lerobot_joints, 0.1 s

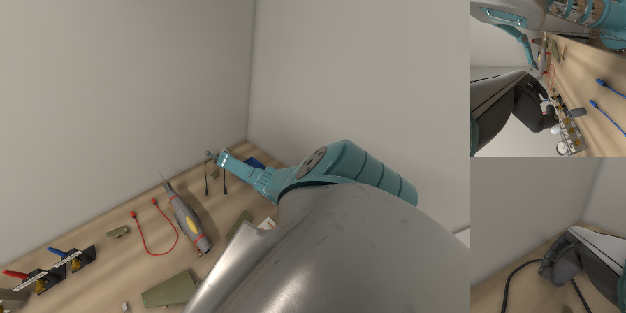R joints 23 28 -4 52 -15 -35 106, 551 -547 -3, 59 5 -81, 15 -99 5, 0, tips 19 38 107, 19 52 109, 6 44 74. L joints -18 59 26 98 115 -78 -128, 371 423 201, 64 -21 -74, 26 96 -5, 8, tips 17 -30 106, 18 -64 108, 6 -43 75. Torso joints 429. Base. Head -54 43. Camera 81 -67 641, 42 -59 -68, -81 -58 0
{"right_j1.pos": 23.3, "right_j2.pos": 27.5, "right_j3.pos": -3.7, "right_j4.pos": 51.8, "right_j5.pos": -15.3, "right_j6.pos": -34.9, "right_j7.pos": 105.7, "right_grip.pos": 0, "right_thumb_x.pos": 18.9, "right_thumb_y.pos": 37.6, "right_thumb_z.pos": 106.7, "right_index_x.pos": 18.9, "right_index_y.pos": 51.7, "right_index_z.pos": 108.8, "right_middle_x.pos": 6.1, "right_middle_y.pos": 43.5, "right_middle_z.pos": 74.3, "left_j1.pos": -17.8, "left_j2.pos": 59.2, "left_j3.pos": 26.2, "left_j4.pos": 97.6, "left_j5.pos": 115.0, "left_j6.pos": -77.8, "left_j7.pos": -128.5, "left_grip.pos": 9, "left_thumb_x.pos": 17.4, "left_thumb_y.pos": -30.3, "left_thumb_z.pos": 106.2, "left_index_x.pos": 18.0, "left_index_y.pos": -63.8, "left_index_z.pos": 108.0, "left_middle_x.pos": 6.2, "left_middle_y.pos": -43.4, "left_middle_z.pos": 74.6, "t1.pos": 428.9, "forward.pos": 0.0, "left.pos": 0.0, "turn_left.pos": 0.0, "pan.pos": -54.5, "tilt.pos": 43.1}

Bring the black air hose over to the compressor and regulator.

{"right_j1.pos": 23.5, "right_j2.pos": 27.4, "right_j3.pos": -3.7, "right_j4.pos": 50.9, "right_j5.pos": -15.7, "right_j6.pos": -34.5, "right_j7.pos": 105.9, "right_grip.pos": 0, "right_thumb_x.pos": 18.9, "right_thumb_y.pos": 46.6, "right_thumb_z.pos": 100.7, "right_index_x.pos": 20.9, "right_index_y.pos": 41.7, "right_index_z.pos": 101.8, "right_middle_x.pos": 6.1, "right_middle_y.pos": 43.5, "right_middle_z.pos": 71.3, "left_j1.pos": -17.7, "left_j2.pos": 59.3, "left_j3.pos": 26.1, "left_j4.pos": 97.7, "left_j5.pos": 115.0, "left_j6.pos": -77.7, "left_j7.pos": -128.3, "left_grip.pos": 9, "left_thumb_x.pos": 17.5, "left_thumb_y.pos": -30.7, "left_thumb_z.pos": 106.5, "left_index_x.pos": 17.5, "left_index_y.pos": -63.7, "left_index_z.pos": 107.9, "left_middle_x.pos": 6.6, "left_middle_y.pos": -43.6, "left_middle_z.pos": 74.2, "t1.pos": 428.7, "forward.pos": -0.1, "left.pos": 0.1, "turn_left.pos": 0.0, "pan.pos": -54.5, "tilt.pos": 43.1}
